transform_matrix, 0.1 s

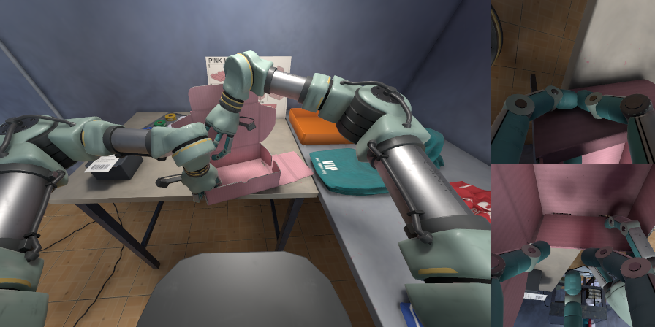R 510 97 981, -11 43 -90, -97 13 18, 31, tips 0 -35 147, 16 9 147, -15 8 147. L 440 123 882, 29 10 -95, 62 74 27, 4, tips 0 10 142, 6 1 140, -11 -7 144. Base. Camera 110 -1 1292, 74 -2 -67, -2 -100 0
right matrix: -0.196 -0.975 -0.108 0.510 -0.892 0.131 0.433 0.097 -0.408 0.181 -0.895 0.981; gripper: 0.031; thumb: 0.000 -0.035 0.147; index: 0.016 0.009 0.147; middle: -0.015 0.008 0.147
left matrix: -0.732 0.616 0.292 0.440 0.664 0.742 0.098 0.123 -0.156 0.265 -0.952 0.882; gripper: 0.004; thumb: 0.000 0.010 0.142; index: 0.006 0.001 0.140; middle: -0.011 -0.007 0.144
base: 0.000 0.000 0.000

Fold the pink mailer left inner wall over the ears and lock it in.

right matrix: -0.187 -0.980 -0.064 0.502 -0.931 0.156 0.331 0.135 -0.314 0.122 -0.941 0.967; gripper: 0.016; thumb: 0.000 -0.022 0.147; index: 0.011 0.006 0.147; middle: -0.011 0.006 0.147
left matrix: -0.730 0.618 0.292 0.440 0.665 0.740 0.100 0.123 -0.154 0.267 -0.951 0.882; gripper: 0.016; thumb: -0.001 -0.008 0.130; index: -0.017 0.002 0.126; middle: 0.019 0.015 0.116
